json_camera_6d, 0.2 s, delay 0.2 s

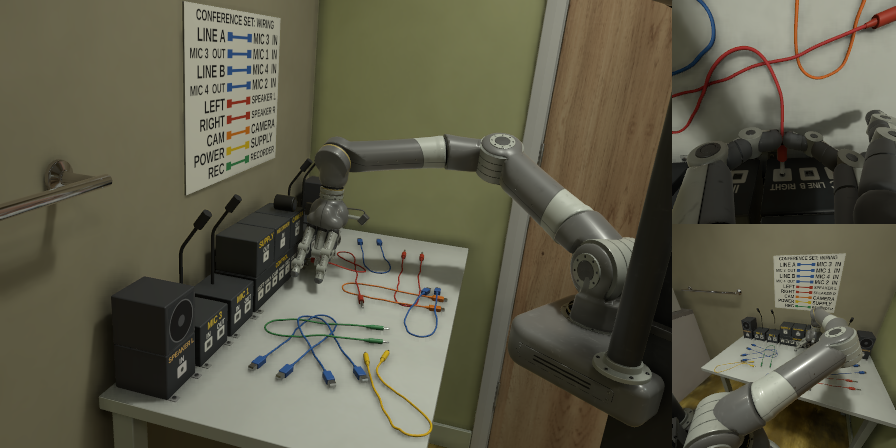R -32 102 1453, -11 95 28, -34 23 -91, 0, tips 0 -15 158, 30 110 168, 0 8 159, -30 117 164. Camera 574, 7 -95 -30
{"arm": {"position": [-0.032, 0.102, 1.453], "rotation": [0.932, 0.200, -0.303, -0.345, 0.227, -0.911], "gripper": 0.000, "thumb": [0.000, -0.015, 0.158], "index": [0.030, 0.110, 0.168], "middle": [0.000, 0.008, 0.159], "ring": [-0.030, 0.117, 0.164]}}

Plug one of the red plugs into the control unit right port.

{"arm": {"position": [-0.042, 0.101, 1.456], "rotation": [0.929, 0.227, -0.294, -0.344, 0.227, -0.911], "gripper": 0.000, "thumb": [0.000, -0.012, 0.156], "index": [0.030, 0.107, 0.171], "middle": [0.000, 0.005, 0.157], "ring": [-0.030, 0.114, 0.166]}}
